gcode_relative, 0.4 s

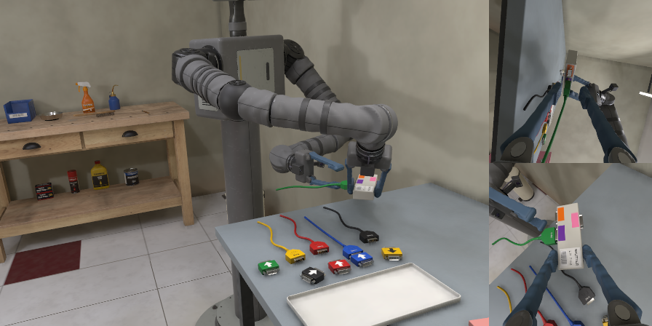R 612 -128 98, -34 47 -82, 87 49 -8, 51. L 490 -73 91, 99 -15 -1, 1 -1 100, 38. Camera 1143 -1040 492, -70 65 -29, 69 72 -6

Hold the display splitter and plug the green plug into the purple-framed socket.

T1 G91 G1 X-1.5 Y25.2 Z-43.5 A0.1 B0.8 C-5.8 S41.3
T2 G91 G1 X-8.5 Y4.6 Z43.0 A0.0 B0.0 C0.0 S38.2
